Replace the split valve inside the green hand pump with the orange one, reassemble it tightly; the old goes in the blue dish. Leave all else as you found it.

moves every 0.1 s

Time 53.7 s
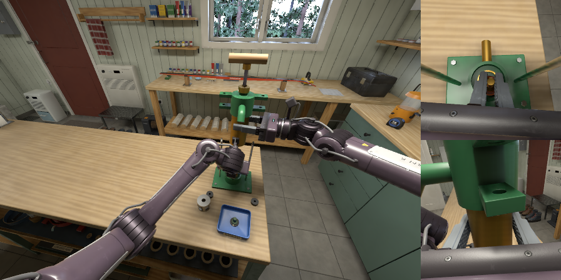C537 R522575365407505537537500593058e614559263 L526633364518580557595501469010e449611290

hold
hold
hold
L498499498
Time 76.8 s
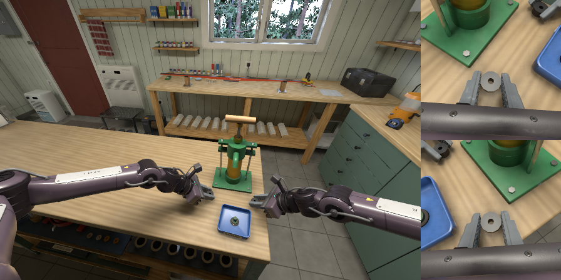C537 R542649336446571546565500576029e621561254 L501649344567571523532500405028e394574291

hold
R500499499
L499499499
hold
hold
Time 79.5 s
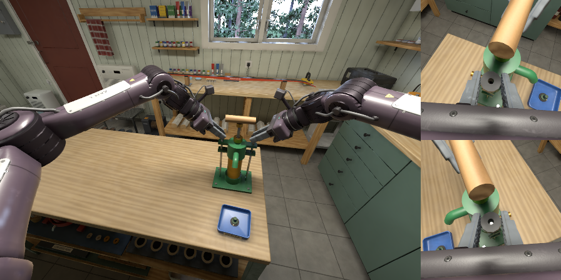C537 R538589362438570534548500587029e610536264 L512589367570571509513500401028e413548303

hold
R500504499 L501504499
R500508500499500500500 L502508499
R499506499 L502506500
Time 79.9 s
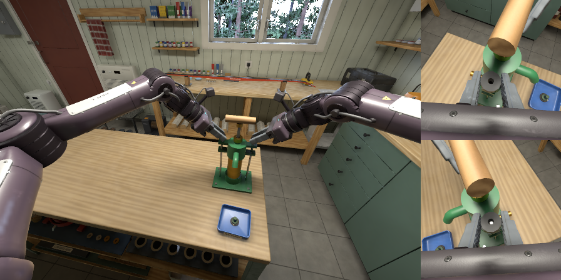C537 R538591362438570534548501587029e609536264 L513591367570571509513500401028e413549304

R497502499 L502501500
R497501499 L502501499
R498501500 L502501498
R500501500 L501501497
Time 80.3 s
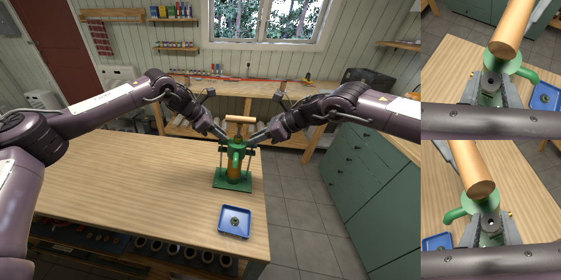C537 R538592362438571534549501587029e609537265 L513591367570571509513500401028e414549304

R501500500 L499501496
R501500499 L498503497
R500502498 L499505499
hold
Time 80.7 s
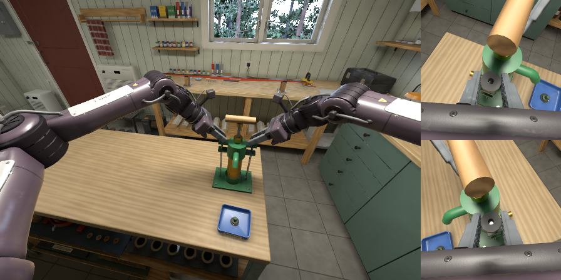C537 R538593362438571534548501587029e609537265 L513593367570571509512500401028e413550304

hold
hold
R500499499500500500510 L500499499500500500510
R500499499500500500507 L500499499500500500508
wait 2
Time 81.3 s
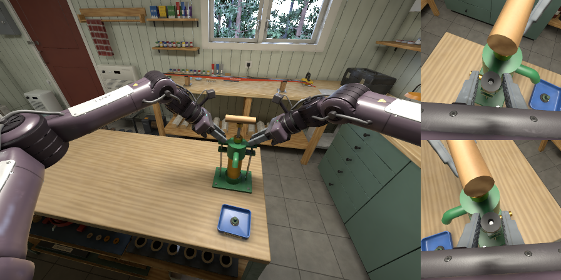C537 R538593362438571534549501587036e609537265 L513593367570571509512500401036e413550304

hold
hold
R500499498502499503500 L500499498501502497497
R500499498505496508500 L500499498501505490500
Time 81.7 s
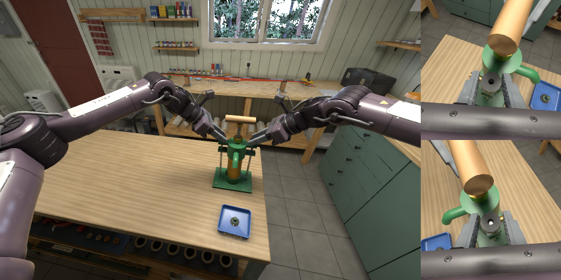C537 R538593362435568535547501588036e610538265 L513593367573568507510500401033e413550304

R500500498506494512500 L500499498501506486500
R499499499506493514497 L499499499501506485500
R499499498506493514500 L499499499501507485500
R500499498506493514500 L499499499500507485500
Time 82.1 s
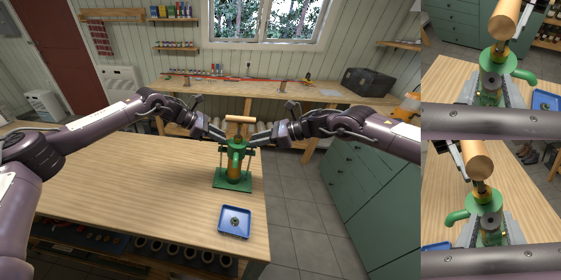C537 R538593362419550532538501593035e615547262 L513593367587550500500500400033e408558302

R501499498506493514500 L499499498500507484500
R500498498506493515500 L500499498500507484500
R500499498505494515500 L499499498499506485500
R500499498504494514500 L499498498498507485500
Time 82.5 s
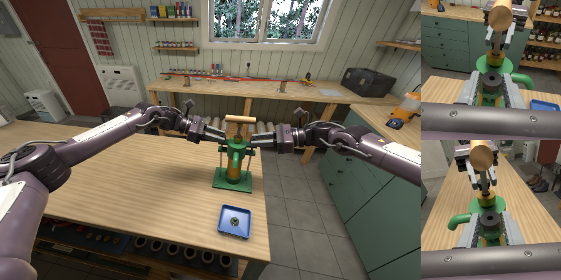C537 R538593362408528527528501596033e616557262 L513592367595528490489500401033e408567302

R500499498504493514500 L499499498498507485500
R500499498504493515500 L500499498498506485500
R502499499502495512500 L498499496498505488500
R504499501 L495499495
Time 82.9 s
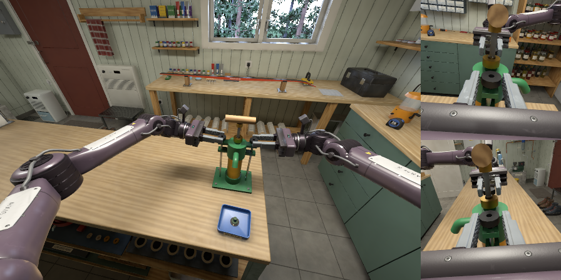C537 R539592362402509519519501598033e614567264 L512592366598509481481500402033e411573302

R494498504 L505499492
R475499507 L525499490
R469499505501501500500 L533499492
R480499497 L521499500
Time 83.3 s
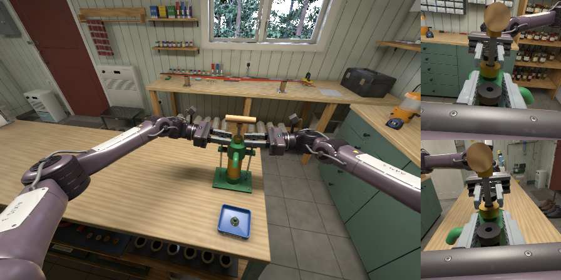C537 R530592363402509519519500598033e611569267 L521592365598509481481500402033e414575303

R503499490 L497499506
R527499488 L473499508
R530499492 L467499505
R517499501 L478499498
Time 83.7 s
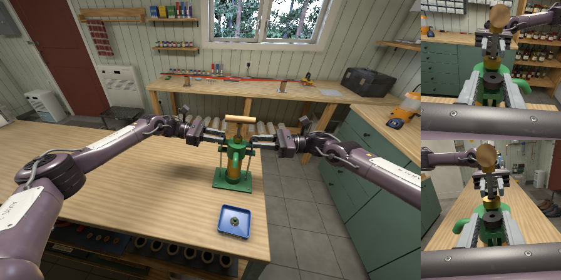C537 R539592361402508519519500598033e614568264 L512592367598509481481500402033e412574303

R495499508 L502499491
R472499509e485500518 L527500489e509503504
R468499506e487500516 L533499493
R482499497 L520499500
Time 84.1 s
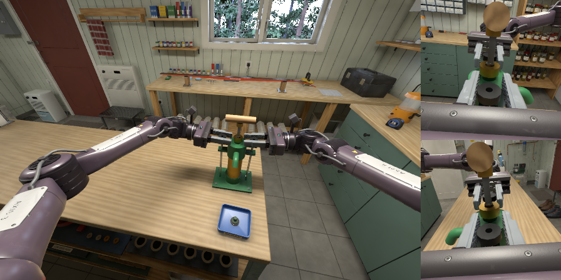C537 R530592364402509519519500598033e611568268 L521592365598509481481499402033e414574303

R505499490 L497499507
R527499488 L473499508
R530499492 L466499505
R516499500 L476499499
